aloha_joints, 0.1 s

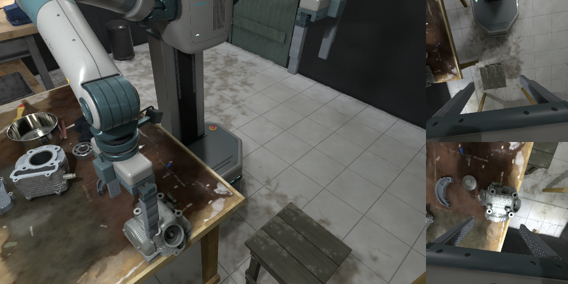R joints -45 129 13 77 124 -62 86, 604 -622 141, 1 -7 -100, 100 8 0, 128. L joints 110 3 -89 73 -71 98 -109, 616 -73 310, 0 0 -100, 0 100 0, 128. Torso joints 599. Camera 968 -717 633, -56 49 -67, 65 76 1
[1.927, 0.060, -1.556, 1.270, -1.241, 1.707, -1.908, 1.00, -0.790, 2.259, 0.231, 1.347, 2.170, -1.089, 1.497, 1.00, 0.599]

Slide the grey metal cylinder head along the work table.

[1.927, 0.060, -1.556, 1.269, -1.241, 1.707, -1.908, 1.00, -0.849, 2.249, 0.237, 1.350, 2.157, -1.035, 1.505, 1.00, 0.599]
